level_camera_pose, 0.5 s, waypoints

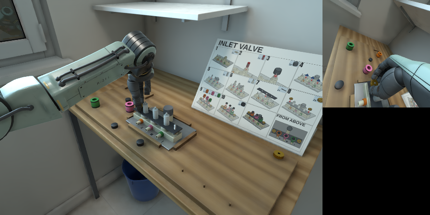R -90 358 628, 1 100 3, -10 -3 99, 19, tips 20 36 149, 31 74 151, 8 75 150, -13 48 79. Base. Camera 448, -1 52 86, 100 2 0
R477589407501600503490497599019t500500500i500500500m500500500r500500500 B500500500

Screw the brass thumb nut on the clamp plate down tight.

R478589407500600502497498600002t501511497i499493498m500496498r500500496
